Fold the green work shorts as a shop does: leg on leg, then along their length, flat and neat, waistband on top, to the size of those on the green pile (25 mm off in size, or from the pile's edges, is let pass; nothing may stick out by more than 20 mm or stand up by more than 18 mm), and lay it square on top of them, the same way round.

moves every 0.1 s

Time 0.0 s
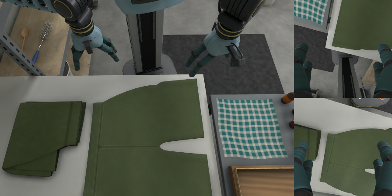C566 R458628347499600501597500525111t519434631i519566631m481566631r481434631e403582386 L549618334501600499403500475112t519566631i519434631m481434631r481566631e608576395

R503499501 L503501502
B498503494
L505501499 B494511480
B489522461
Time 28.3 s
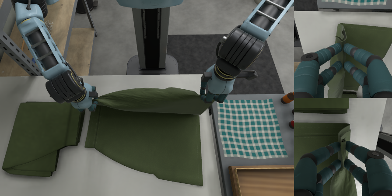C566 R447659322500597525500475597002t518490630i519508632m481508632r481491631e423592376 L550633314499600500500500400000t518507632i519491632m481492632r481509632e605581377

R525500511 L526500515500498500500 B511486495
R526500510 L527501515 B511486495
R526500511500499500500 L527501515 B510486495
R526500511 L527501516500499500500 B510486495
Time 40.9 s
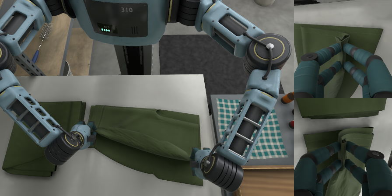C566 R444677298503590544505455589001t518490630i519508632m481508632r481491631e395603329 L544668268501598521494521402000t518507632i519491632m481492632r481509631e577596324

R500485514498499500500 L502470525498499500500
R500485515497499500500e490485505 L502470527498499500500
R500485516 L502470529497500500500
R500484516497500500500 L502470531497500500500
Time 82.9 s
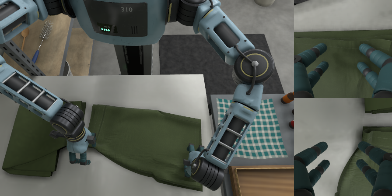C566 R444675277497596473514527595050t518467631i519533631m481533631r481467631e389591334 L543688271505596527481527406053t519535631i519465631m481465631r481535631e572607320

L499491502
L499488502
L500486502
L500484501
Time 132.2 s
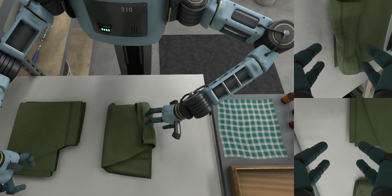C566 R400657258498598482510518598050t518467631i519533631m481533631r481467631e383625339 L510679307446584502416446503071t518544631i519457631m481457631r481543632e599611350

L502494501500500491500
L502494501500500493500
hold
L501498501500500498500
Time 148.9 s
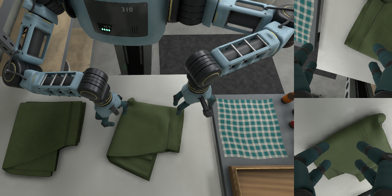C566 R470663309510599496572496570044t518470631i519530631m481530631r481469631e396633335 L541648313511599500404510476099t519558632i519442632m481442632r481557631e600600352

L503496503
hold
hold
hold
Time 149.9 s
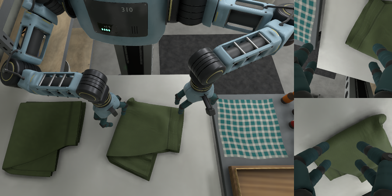C566 R469663308509600497572495569044t518470631i519530631m481530631r481469631e396632335 L542647314510599500404510475099t519558632i519442632m481442632r481557631e601600353

hold
hold
R502501504500497501500t500494500i500506500m500506500r500494500
R505503506500494501500t500492500i500508500m500508500r500493500e503493496
R509506508500490502500e504488494
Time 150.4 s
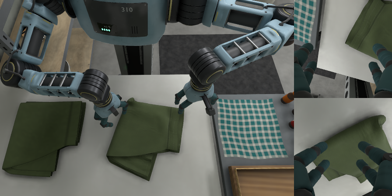C566 R470663309509600497571496571053t518465631i519534631m481534631r481466631e396632335 L542647314510599500404510475099t519558632i519442632m481442632r481557631e601600353

R511507509500488502500e505484492
R512509510500485503500r500498500e507484492
R512511511500484503500e510489493
R512513511500482503500
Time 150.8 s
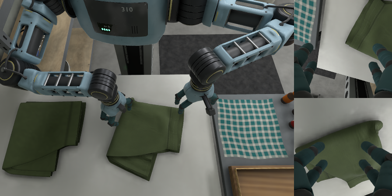C566 R474666312506600498559498581060t518462631i519538631m481538631r481463631e399627332 L542647314510599500404510475099t519558632i519442632m481442632r481557631e601600353

R512514510500482503500
R512515509500481504500
R511516508500482504500
R510516507500485503500
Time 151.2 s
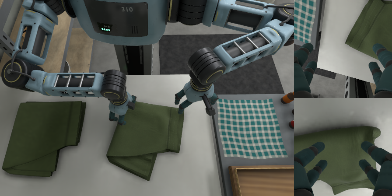C566 R479672314501600500540500592060t518462631i519538631m481538631r481462631e404627330 L542647314510599500404510475099t519558632i519442632m481442632r481557631e601600353

R509516506500490502500
R507516506
R506515505
R504514503
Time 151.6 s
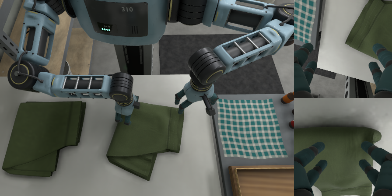C566 R481677316499600500532500595060t518462631i519538631m481538631r481462631e407628330 L542647314510599500404510475099t519558632i519442632m481442632r481557631e601600353

R504512502
R502508502
hold
hold
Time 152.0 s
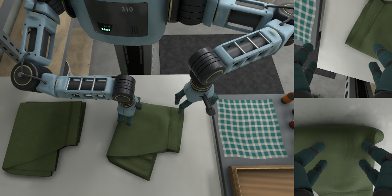C566 R483680316499600500532500595060t518462631i519538631m481538631r481462631e408630331 L542647314510599500404510475099t519558632i519442632m481442632r481557631e601600353

hold
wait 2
R499501500
R499503500
R499505501
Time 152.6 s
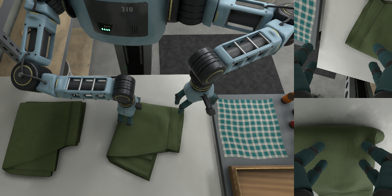C566 R483681316500600500532500595060t518462631i519538631m481538631r481462631e408630331 L542647314510599500404510475099t519558632i519442632m481442632r481557631e601600353

R499506501
R499506501
R499506501
R499506501500499499500
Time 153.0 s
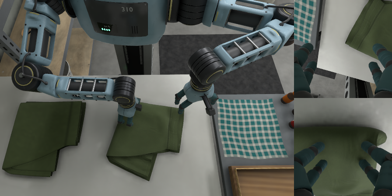C566 R483683316500600500532500595060t518462631i519538631m481538631r481462631e408631331 L542647314510599500404510475099t519558632i519442632m481442632r481557631e601600353

R499507501
R499507501
R499507501
R499506501
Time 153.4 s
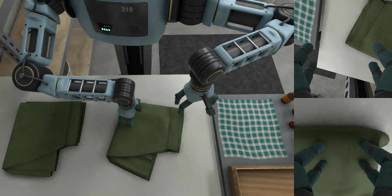C566 R483685316500600500531500595060t518462631i519538631m481538631r481462631e407632331 L542647314510599500404510475099t519558632i519442632m481442632r481557631e601600353

R499506501
R499506501
R499507501
R499507501
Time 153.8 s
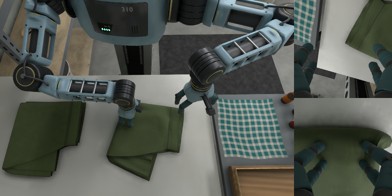C566 R482688316500600500531500595060t518462631i519538631m481538631r481462631e407633332 L542647314510599500404510475099t519558632i519442632m481442632r481557631e601600353

R500507501
R499507500
R499507500
R499506501
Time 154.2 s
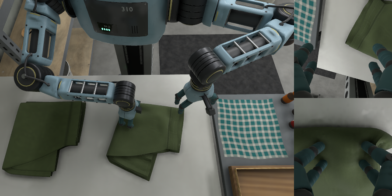C566 R483689316501600500531500595060t518462631i519538631m481537631r481462631e407633332 L542647314510599500404510475099t519558632i519442632m481442632r481557631e601600353

R499506501
Rt500499501m500501501 L499500500
R499500500
Rm500502501r500499500
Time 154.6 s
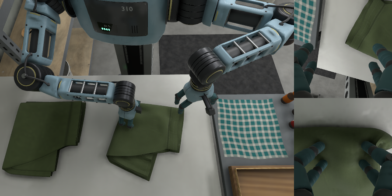C566 R483689316501600500531500595060t518462631i519538631m481538631r481462631e407633332 L541647314510599500404510475099t519558632i519442632m481442632r481557631e600600353

hold
Ri500499500
R499501501t501499500
hold
R499499501
R499494501t500499500i500499501
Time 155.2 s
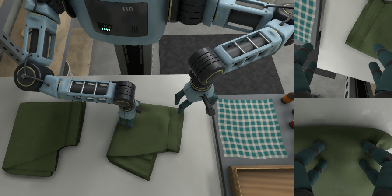C566 R483689316500600500531500595060t519462631i519538631m481538631r481462631e407633332 L542647314510599500404510475099t519558632i519442632m481442632r481557631e600600353

R499488502
R500484502
R500482502m500501500
R500482501i500500499m500500499
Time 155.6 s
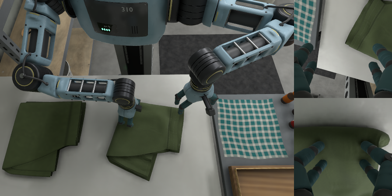C566 R483685316500600500531500595060t519462631i519538632m481539632r481462631e407632331 L541647313510599500404510475099t519558632i519442632m481442632r481557631e601600353

R498483497
R495485490m500499500
R491488478
R487491466
